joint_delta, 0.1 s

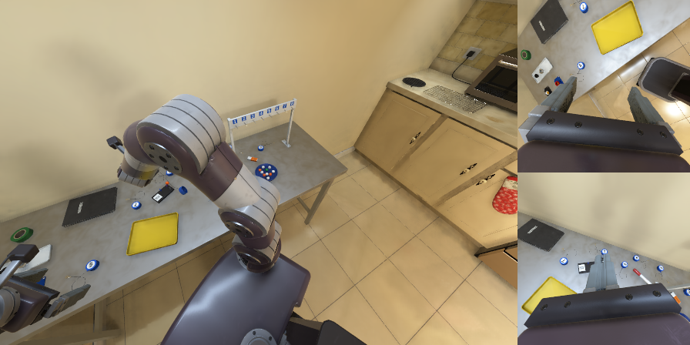R joints -10 5 17 115 -106 27 -78, 543 -207 320, 76 -31 -56, -12 -93 35, 2. L joints -2 -3 4 129 23 30 85, 402 135 297, 37 -20 -91, -92 -23 -33, 94. Torso joints 755. Base. Head -58 51. Camera -19 -67 775, 33 -53 -78, -85 -52 0

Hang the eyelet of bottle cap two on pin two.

R499502499499502501498498 L502501500499502500497500 B470453488
